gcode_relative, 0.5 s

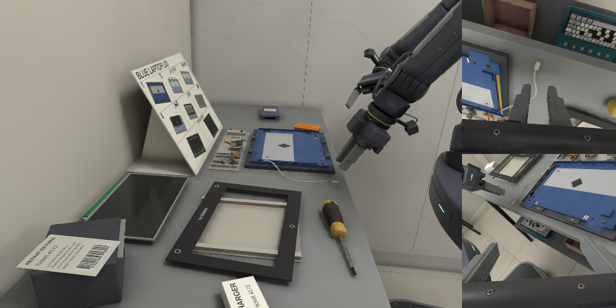R 361 -287 139, 35 78 -53, 74 -57 -35, 110. L 408 63 66, 47 -3 -88, -27 95 -18, 22. Base. Camera 427 888 396, 28 -88 -37, -95 -31 1

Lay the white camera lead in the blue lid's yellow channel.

T2 G91 G1 X-1.8 Y-11.1 Z-16.2 A8.0 B0.5 C-8.3 S21.7
